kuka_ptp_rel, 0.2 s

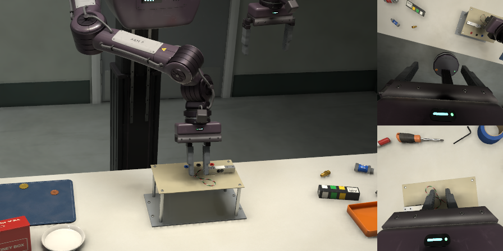R joints 72 13 -75 58 -70 -39 133, 670 -77 134, 41 -8 -91, -19 -98 0, 26. L joints 140 25 -130 94 -72 43 150, 509 165 378, 0 0 -100, 0 -100 0, 110. Torso joints 837. Camera 1874 -632 1006, -80 35 -49, 36 93 6

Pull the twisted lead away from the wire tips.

R: PTP_REL {A1 -0.23, A2 -0.22, A3 -0.20, A4 -0.53, A5 0.67, A6 0.04, A7 -0.50}
